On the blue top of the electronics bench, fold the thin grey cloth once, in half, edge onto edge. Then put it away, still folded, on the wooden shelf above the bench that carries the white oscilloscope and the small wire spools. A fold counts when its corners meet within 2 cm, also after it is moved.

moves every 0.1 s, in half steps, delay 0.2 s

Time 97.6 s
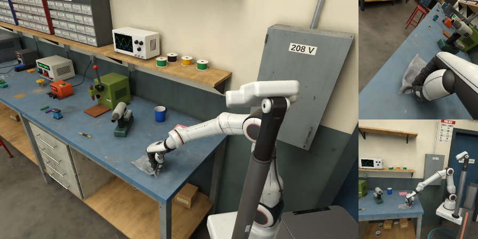C532 R474725486500600500422500562000t521555677i528574679m506571678r482570673l461573655e572608414

R497470503
R493446507
R493430513501500501500
R495424515503502503500
R501422518503502503500
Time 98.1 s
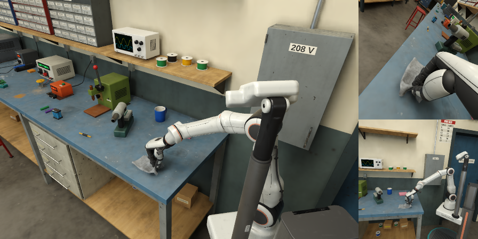C532 R472715487500600500422500562000t521555677i528574679m506571678r482570673l461573655e575607412

R507418524506502506500
R512414530507504507500
R519410534508504509500
R520406539510504510500
R522406540510504510500
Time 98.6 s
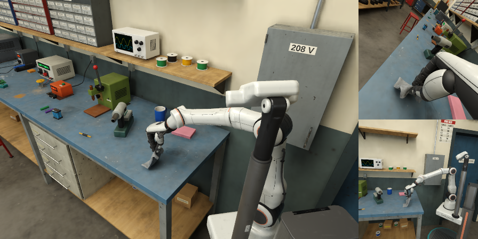C532 R474693495494600506424491564000t521555677i528574679m506571678r482570673l461573655e581606407

R520406542511504512500
R520406542511506512500
R520406542511506512500
R522408543512506510500
R522408546512506510500
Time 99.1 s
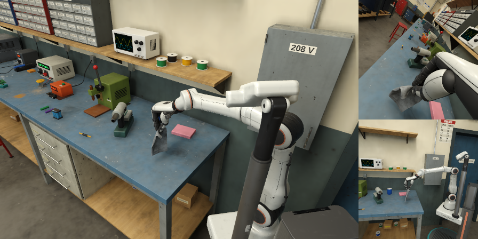C532 R478667507483597516429477566000t521555677i528574679m506571678r482570673l461573655e586605403

R522408546512506510500
R520410547512508510500
R519412549514508512500
R520412550514508512500
R521412551514508512500m500490495
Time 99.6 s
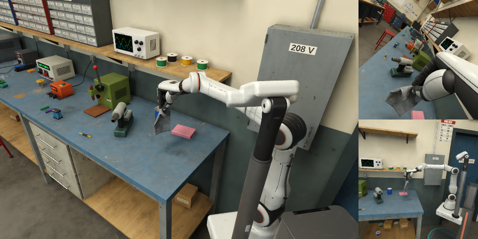C532 R483642520475593528436463567000t521555677i528574679m506571678r482570673l461573655e587605403

R521412551515510513500
R520414550517510512500
R520414550517510512500
R520414553515508510500
R520414553515508510500
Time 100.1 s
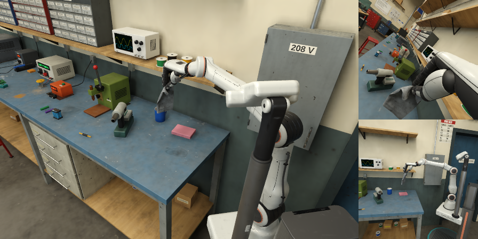C532 R487618535469585542446448566000t520555677i528574679m505571678r482570673l461573655e585605406

R520414553515510513500
R520414553515510513500
R520414553517510512500
R521418554517508512500
R527424563517506512500
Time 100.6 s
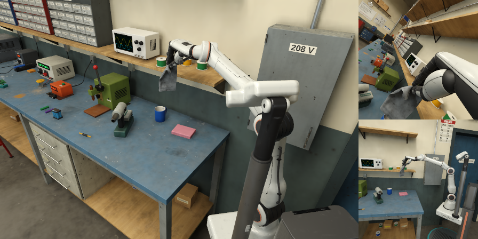C532 R492595551465576555457435563000t520555677i528574679m505571678r482570673l461573655e581607415

R532436571515504513500
R539452582515500513500
R546468586515496510500
R550484590514492509500
R552496592512490510500
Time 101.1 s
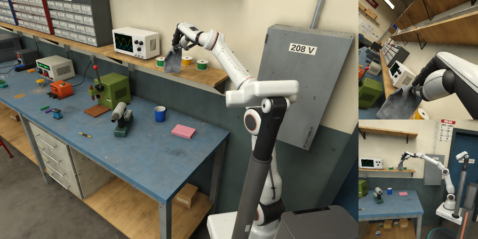C532 R500579571458565564464424554000t520555677i528574679m505571678r482570673l461573655e577612431

R545502582510490510500
R539500567510492507500
R529498547508494506500
R518498530
R508498514
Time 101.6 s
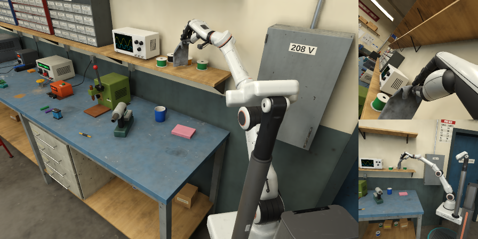C532 R511578591449557565465418545000t520555677i528574679m505571678r482570673l461573655e578623452

R503498503501500501500
hold
hold
hold
hold
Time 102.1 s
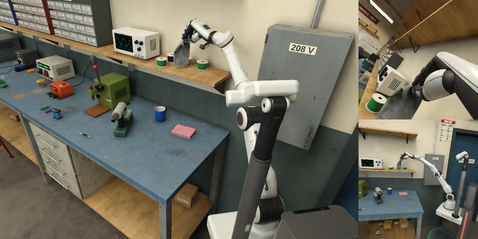C532 R511578593449556565465417544000t520555677i528574679m505571678r482570673l461573655e578626455

hold
hold
hold
hold
hold
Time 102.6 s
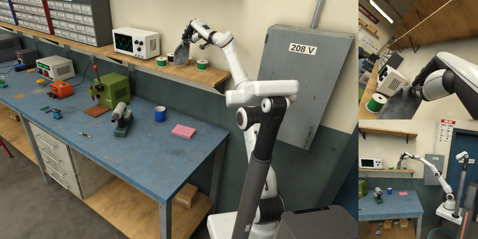C532 R511578593449556565465417544000t520555677i528574679m505571678r482570673l461573655e578626455

hold
hold
hold
hold
hold
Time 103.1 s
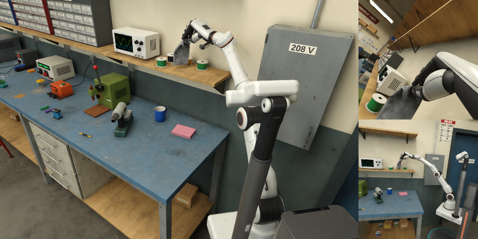C532 R511578593449556565465417544000t520555677i528574679m505571678r482570673l461573655e578626455

hold
hold
hold
R506510492
R513526488
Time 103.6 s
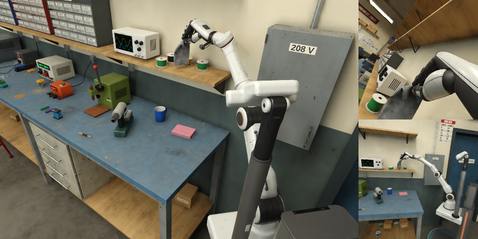C532 R511578593449556565465417544000t520555677i528574679m505571678r482570673l461573655e578626455

R522538479500500500500
R529544475497500497500
R536544468494498494500
R540538464492498494500
R545534463490498493500
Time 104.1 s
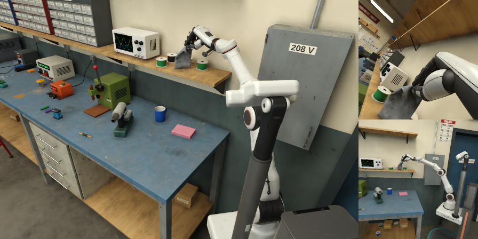C532 R517589589449558564464418545000t520555677i528574679m505571678r482570673l461573655e582615441

R545532463489496491500
R545532463488496490500
R543532464488496490500
R540532467489498491500
R537534470489498491500
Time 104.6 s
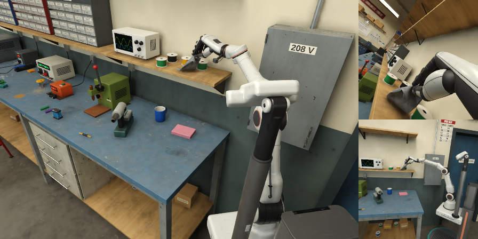C532 R528598579452566558458425550000t520555677i528574679m505571678r482570673l461573655e587610430

R535534470489496491500
R533534471489496491500
R533530474492498491500
R530528474493498493500
R527526477493498496500
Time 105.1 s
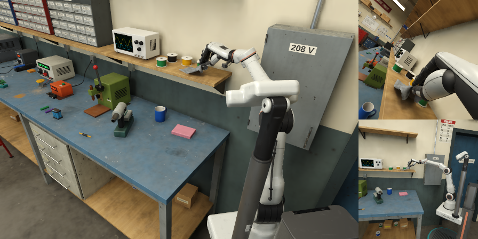C532 R538608571456574551452432555000t520555677i528574679m505571678r482570673l461573655e589608423

R525522479
R522520479497500497500
R523516478
R523514481
R519512485
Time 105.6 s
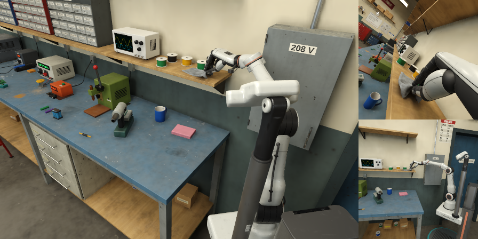C532 R544615566457576549450435557000t520555677i528574679m505571678r482570673l461573655e590607417

R510508490
hold
hold
hold
R499496499496498496500
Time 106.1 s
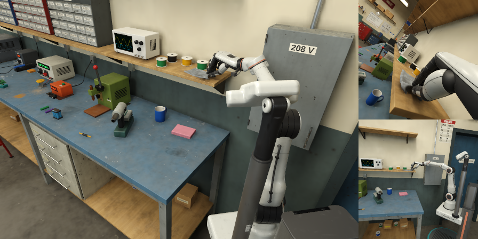C532 R547617564457576549450435557000t520555677i528574679m505571678r482570673l461573655e590606415

R499494499490498493500
R499490501486500488500
R497488503483500485500
R496486504479500481500
R496488504478500480500
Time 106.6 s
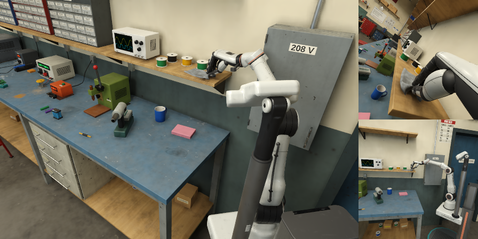C532 R546616564464584540444446563000t520556677i528574679m505571678r482570673l461573655e590608421

R498488504479500481500
R500490503482500484500
R499492501488500490500
R499496499493500493500
hold
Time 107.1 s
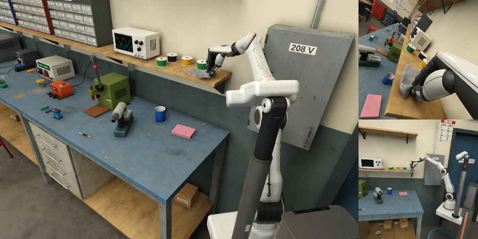C532 R546614565478594524438467571000t520556677i528575679m505571678r482570673l461573655e588614438

R500496497499498499500
hold
R503500500500500500500
hold
R502496496
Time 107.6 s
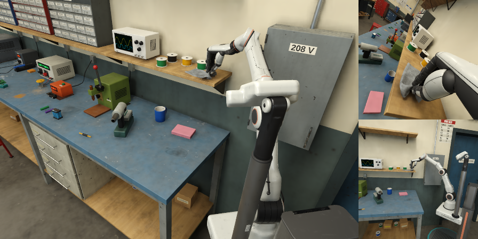C532 R546614565480595522436470571000t520556677i528575679m505571678r482570673l461573655e588615441

hold
hold
R499492501499500499500
R497488503496500496500t504534486m501491495
R497490503t503523491i501488495m501498497r500506500l499505500
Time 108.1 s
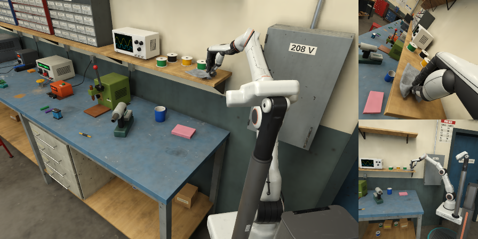C532 R546614565480595522436470571000t520556677i528575679m505571678r482570673l461573655e588616442

R499492499t502502497i502504499m500512500r500514501l499510500
R502492496t501487499i501515500m500519500r500518501l500519500
R503492497t500482500i500517500m500518500r501511499
R501494499t500483501i500515499m500511500r500510499l501511500
R501494499501500501500t500494501i500505499l501505500
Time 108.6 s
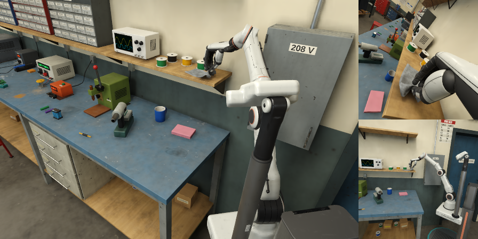C532 R546612565482596521436472572021t522546676i530588679m506588678r483587673l460591655e587619447

R502492496503500503500
R504488493i500499500
R506480489503500503500i500499500
R509470483504500504500
R511464473506500506500
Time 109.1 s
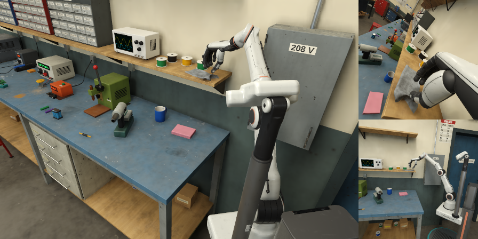C532 R546609565480595522437470571031t522540677i530593678m506592678r482593672l461595655e588618446

R512462464506500506500
R517468451
R521474438504502502500
R523474423
R525470413501500501500
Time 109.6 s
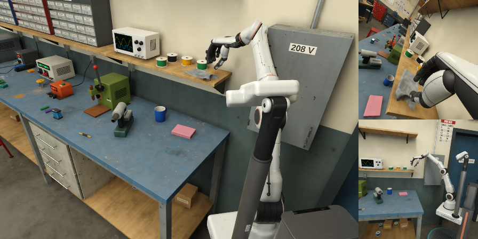C532 R549601554476593526438464570031t522540677i530592678m506593678r482593672l461595655e589611432

R526474420501500501500
R521480433
R515484449
R511490468
R506496486
